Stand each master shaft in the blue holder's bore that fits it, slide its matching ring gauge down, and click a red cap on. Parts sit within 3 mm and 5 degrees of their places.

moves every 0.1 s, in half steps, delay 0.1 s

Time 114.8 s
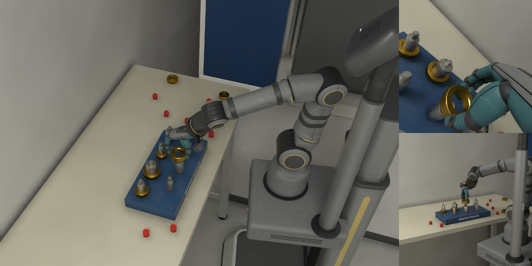C544 R487753487500600500410500544044t513510605i520566605m505566605e588688490

R499500503
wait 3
R501500502
R501504502
R499508503
R499510503
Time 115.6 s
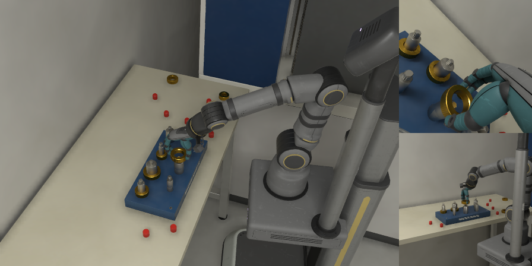C544 R488753487500600500410500544044t513510605i520566605m505566605e588688490

R499510503
R498510501
R498512501
R498512501
R501512502
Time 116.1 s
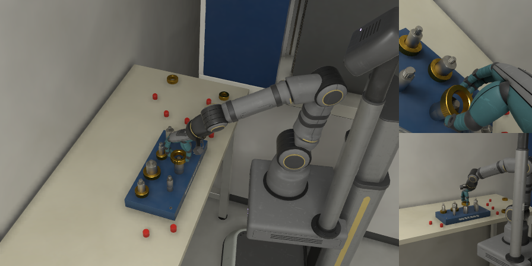C544 R487756487500600500410500544044t513510605i520566605m505566605e587688490

R501510502
R500510500
R498510501
R498508501
hold
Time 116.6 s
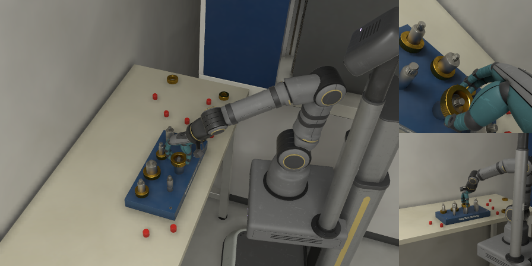C544 R487758487500600500410500544044t513510605i520566605m505566605e586688489

Rt501516498m500493499
hold
hold
R500516500
R500532500
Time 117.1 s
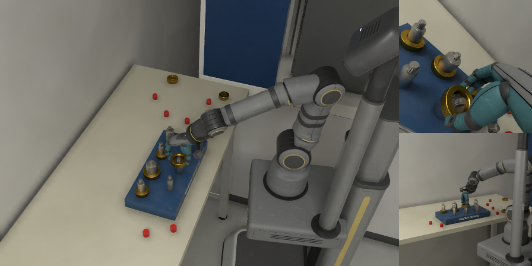C544 R487759487500600500410500544044t513510605i520566605m505567605e586688489

R498546501
R498546501
R501540502
R500528500
R500516500
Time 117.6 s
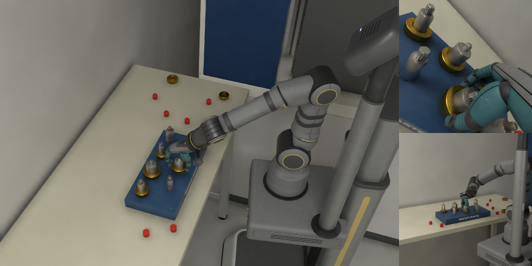C544 R487768487500600500410500544044t512510605i520566605m505567605e582688489

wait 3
Rt501508499i500496499m500496499
R498498501t500501500i500499500m500499500
R498492501t500499500i500501500m500501500
R499484503t500498500i500502500m500502500
R502466505t500498500i500502500m500502500
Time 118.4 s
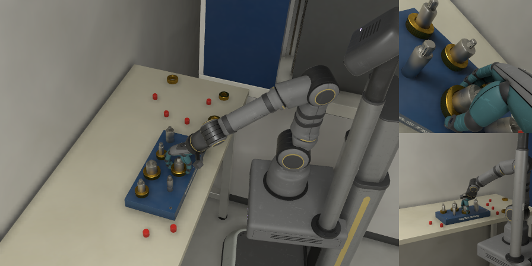C544 R487769487500600500410500544046t512508604i520567605m505567605e582688489

R506448515500502500500t500498500i500503500m500503500
R518436540500514500500t500494500i500508500m500508500
R528434569500528500500t500495500i500507500m500507500
R540450596500538500500t500497500
R549474612500542500500
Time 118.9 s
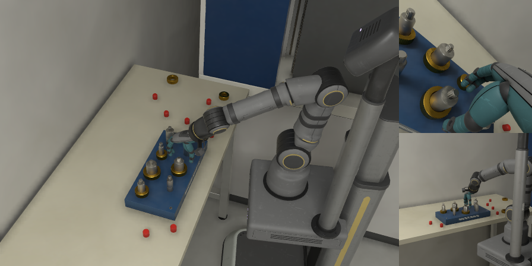C544 R490759493500600500413500550059t512503605i520574605m505575606e589689489

R553498621500544500500
R553512621500546500500
R553524621502546499500
R553528621501544497500
R553532621501544497500
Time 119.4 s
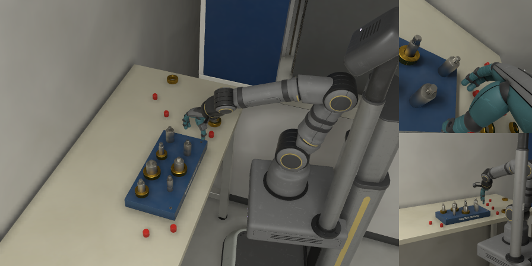C544 R501757518499600499434500575061t512502605i520576605m505576605e595691486

R552534619502544499500
R549536612502544499500
R546536604502540499500
R539534590502534499500
R532532573502528499500
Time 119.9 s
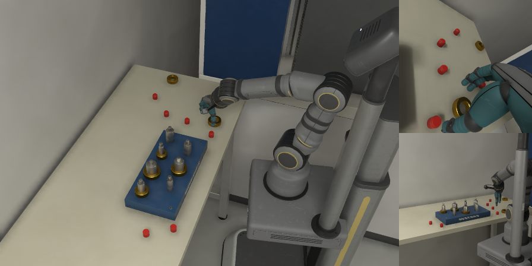C544 R512764543500600499462500592061t512502605i520576605m505576605e589689485

R522528551502520499500
R513524534500512500500
R505516517
hold
R501502502
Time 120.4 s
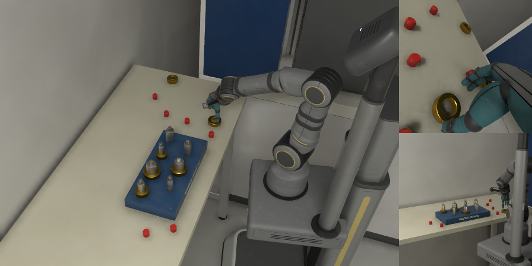C544 R517770554500600500475500597061t512502605i520576605m505576605e583688488

hold
hold
R498516501
R499534503
R501546502
R500544500
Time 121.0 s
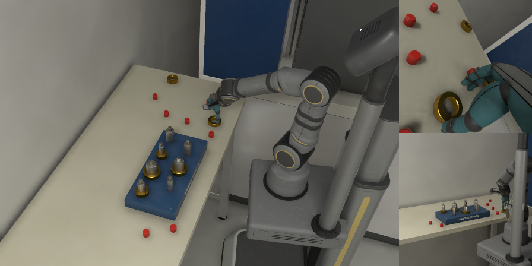C544 R517773554500600500475500597061t512502605i520576605m505576605e582688489

R500528500
hold
hold
hold
R498500501t500503500i500497500m500497500
Rt500505500i500495500m500495500
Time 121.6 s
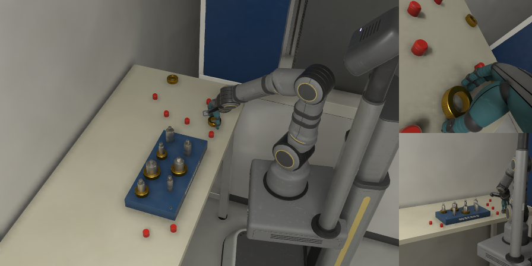C544 R518778554500600500475500597061t512503605i520576605m505576605e579687491

Ri500495500
Rt500505500i500495500m500495500
Rt500504500i500495500m500495500
Rt500504500i500495500m500495500
Rt500504500i500495500m500495500
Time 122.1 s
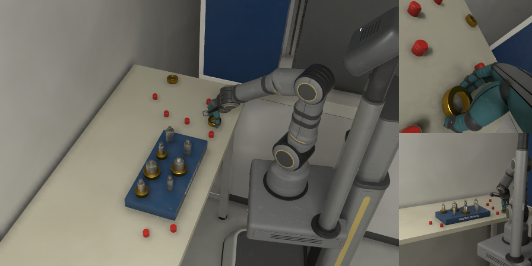C544 R517778554500600500475500597047t512509605i520568605m505569606e579687491

Rt500499500i500495500m500495500
Rt501500500i500499500m500499500
Rt501506500i500498500m500498499
Rt501514499i499497500m500496499
Rt501518498i499494499m500494498
Rt501515498i499493499
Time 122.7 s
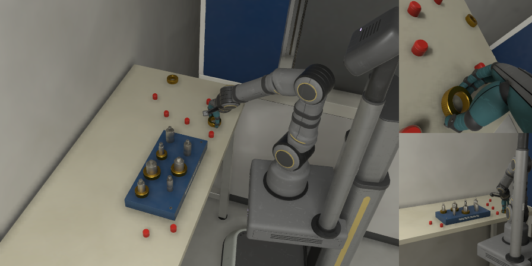C544 R517778554500600500475500597043t513510605i520565605m505566605e579687491

Rt500516497i499491498m500491498
hold
hold
R490480493502500499500i500492499
R478460484502498499500
R460442467502484499500
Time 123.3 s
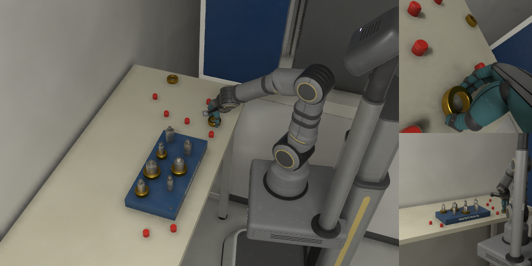C544 R517778554500600500475500597041t512511604i520565605m505565605e579687490

R445434454500472500500
R435432446500460500500
R431432443500456500500
R429436442499456498500
R428438440499456498500
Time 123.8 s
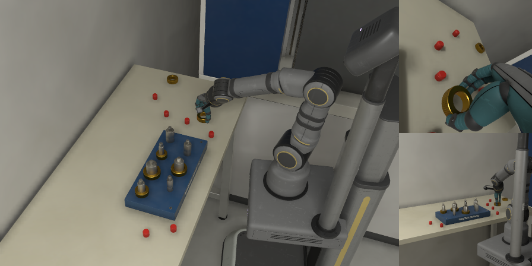C544 R506764544500600501456499590041t512511604i521565605m506565605e584688488

R425442439498456501500
R425446439498454501500
R424452437498456501500
R424460437500456500500
R432480445500462500500t502516498
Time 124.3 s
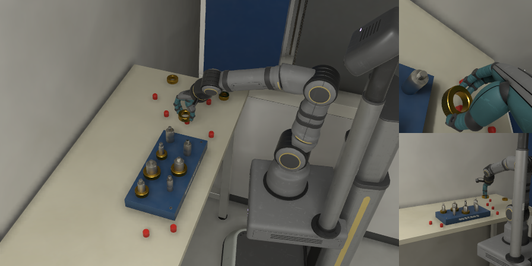C544 R490752531501600501429500570041t512511604i521565605m506565605e583688490

R443502455500468500500
R463520470498478501500
R480524485498486501500
R493518494
hold
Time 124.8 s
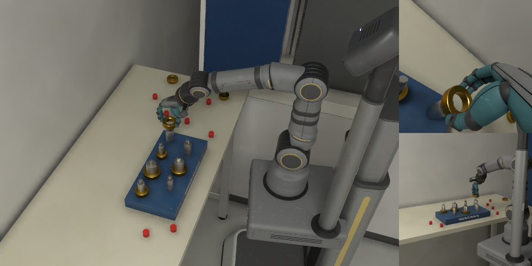C544 R479752521501600501415500552041t513511604i521565605m506565605e577687493

hold
hold
hold
R502500504
R502504505
R502506505
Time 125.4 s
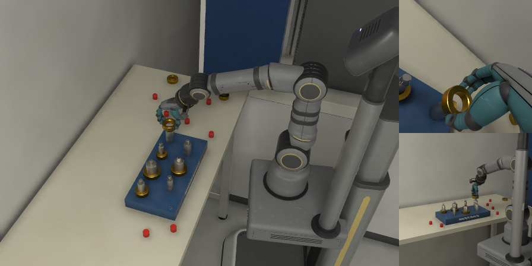C544 R479753521500600500414500552041t513511604i521565605m506565605e577687493

R500510504
R499512503
R499512503
R501512502
R501510502
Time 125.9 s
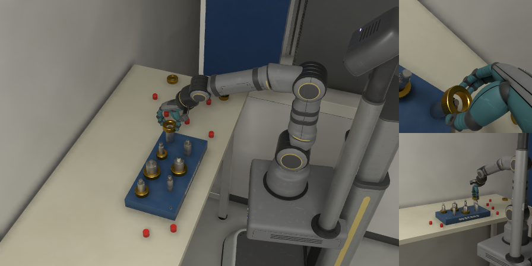C544 R479756522500600500414500552041t513511604i521565605m506565605e576687493

R500510500
R498512501
R498512501
R500512500
hold
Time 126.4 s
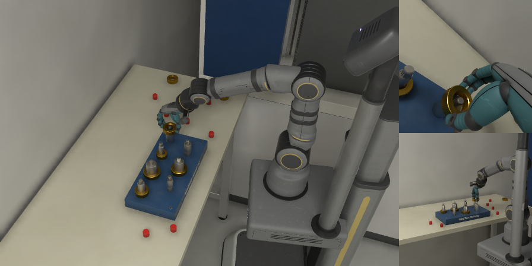C544 R479759522500600500414500552041t513511604i521565605m506565605e575687493

hold
hold
R498516501
R498532501
R499546503
R500546500
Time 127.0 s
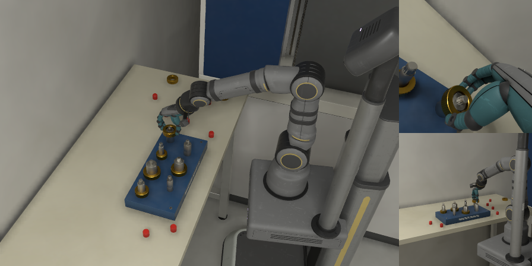C544 R479762522500600500414500552041t513511604i521565605m506565605e574687493

R500538500
R500528500
R501516502
R501506502
hold
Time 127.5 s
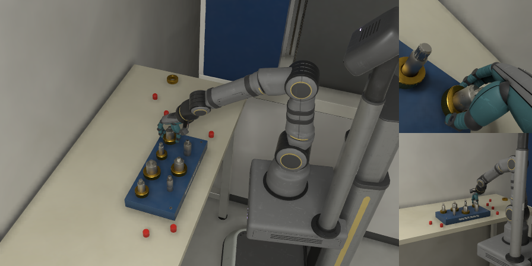C544 R479769522500600500414500552041t513511604i521565605m506565605e571688494

hold
Rt500508499i499496499m500496499
R501498502t500499500i500499500m500499500
R501494502i500501500m500501500
R498484501t500498500i500502500m500502500
R498466501t500498500i500502500m500502500
R499446503t500498500i500503500m500503500
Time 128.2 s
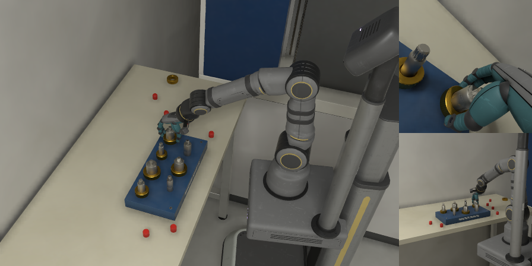C544 R479768522500600500415500552045t513509605i521567605m506567605e571687494

R499420512501502502500t500494500i500507500m500508500
R499406527500504500500t500495500m500507500
R497412558500506500500i499505500
R497434589500508500500t500499500
R497466613500510500500
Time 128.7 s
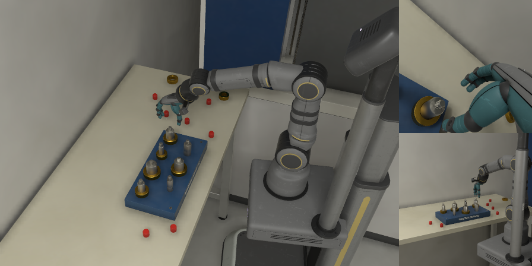C544 R479751528500600500416500554058t513504605i520574605m506574605e576687493

R495490624500510500500
R497510628500510500500
R497520628500510500500
R496526626501508502500
R495530624501508502500
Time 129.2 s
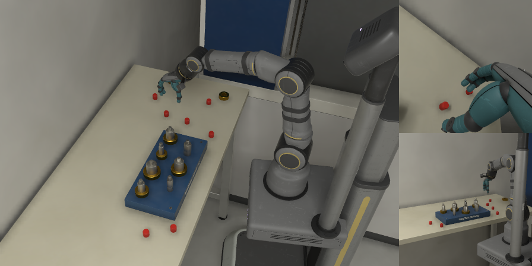C544 R478750554500600500420500560058t513504605i520574605m506574605e567688499

R495532624503510501500
R495532624502510499500
R495532624502510499500
R497534623501508502500
R497534623501508502500
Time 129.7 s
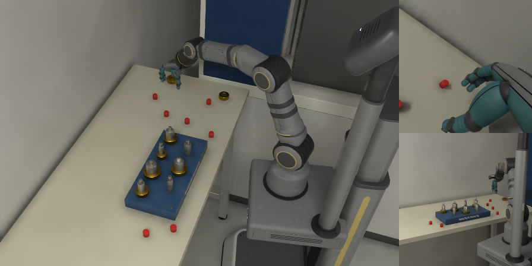C544 R477757582501600500424500565058t513504605i520574605m506574605e553694510

R496534622501510502500
R496534615
R496534605501508502500
R497532589501508502500
R496530571
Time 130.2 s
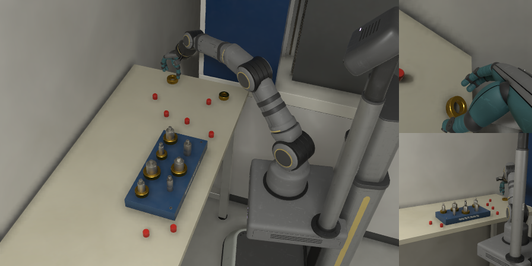C544 R476765607500600500428500570058t513504605i520574605m506574605e544707527

R497526547502504499500
R497522528
R499514512
R500508504
hold
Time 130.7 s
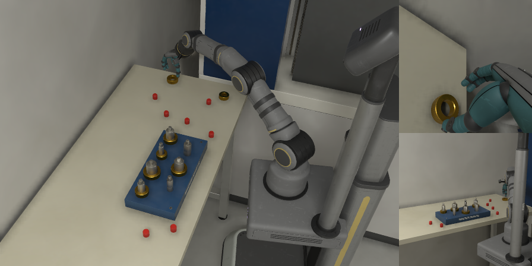C544 R476770616500600500430500571058t513504605i520574605m506574605e541716534

hold
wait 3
R502516499
R501534497
R501546497
R501544497
